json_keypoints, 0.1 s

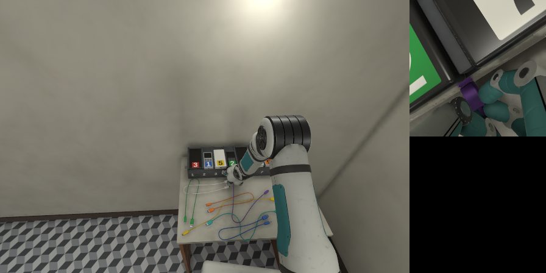R 652 113 33, 47 14 -87, -87 -11 -49, 22, tips 0 28 100, 13 -3 132, 8 11 131, -9 12 131, -15 -3 133. Base. Camera 24 197 922, 72 8 -69, 11 -99 0
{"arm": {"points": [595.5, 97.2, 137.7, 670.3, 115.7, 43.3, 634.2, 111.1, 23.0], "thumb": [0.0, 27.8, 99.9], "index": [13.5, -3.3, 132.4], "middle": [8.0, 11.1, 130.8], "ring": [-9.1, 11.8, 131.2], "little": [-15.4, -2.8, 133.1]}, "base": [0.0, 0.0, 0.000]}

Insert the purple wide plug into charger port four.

{"arm": {"points": [604.0, 99.0, 140.4, 673.3, 116.9, 43.2, 650.0, 114.0, 29.8], "thumb": [0.0, 27.7, 100.0], "index": [8.6, -2.1, 129.0], "middle": [4.7, 7.2, 127.6], "ring": [-5.5, 7.1, 128.1], "little": [-9.6, -2.4, 129.0]}, "base": [0.2, 0.1, 0.000]}
